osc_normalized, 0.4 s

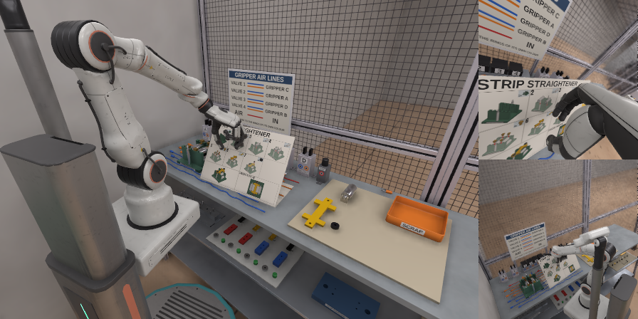R 457 -93 212, 4 -2 -100, 52 -85 4, 44, tips 21 34 176, 34 99 178, 9 100 178, -14 57 94, -30 56 85. Base. Camera -408 -561 640, 80 39 -45, 43 -90 -2

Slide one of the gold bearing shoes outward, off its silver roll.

[0.072, 0.604, 0.012, -0.009, 0.020, 0.316, 0.35, 0.000, 0.000, 0.000, 0.000, 0.000, 0.000, 0.000, 0.000, 0.000, 0.000, 0.000, 0.000, 0.000, 0.000, 0.000, 0.000, 0.000, 0.000]
